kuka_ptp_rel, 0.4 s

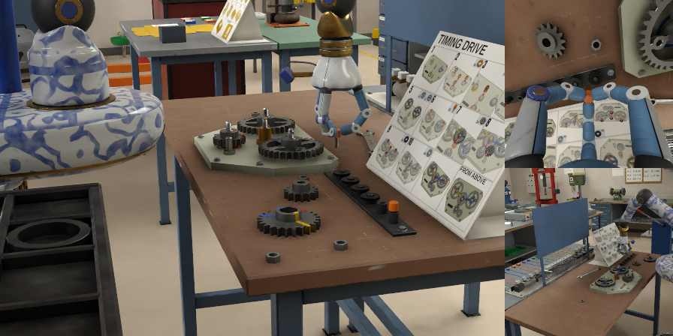R joints -12 46 -34 99 35 45 -84, 532 -114 94, 1 0 -100, 72 70 0, 10, tips 0 -13 132, 11 6 132, -12 6 132. Torso joints 579. Base. Camera 71 -1472 452, 21 94 -28, 97 -22 -3

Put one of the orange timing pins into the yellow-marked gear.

PTP_REL {A1 -15.75, A2 -2.87, A3 -2.79, A4 4.49, A5 0.82, A6 -0.21, A7 18.12}
GRIP(0.0)
